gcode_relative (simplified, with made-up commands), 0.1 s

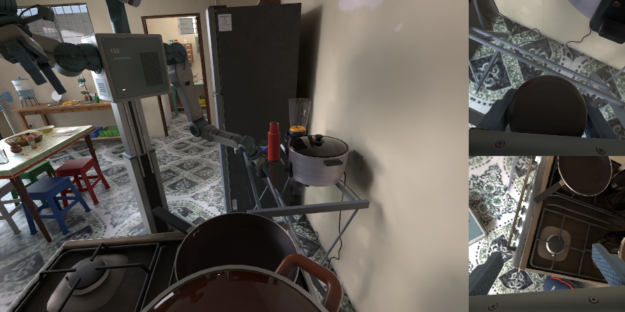R 439 -384 1380, 40 17 -90, 86 -41 30, 110. L 548 385 825, 20 45 -87, 91 -41 0, 73. Camera 1173 -497 1422, -63 65 -42, 74 67 -6

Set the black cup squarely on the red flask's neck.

T2 G91 G1 X-1.5 Y8.3 Z11.0 A-0.7 B-1.2 C0.8 S62.9
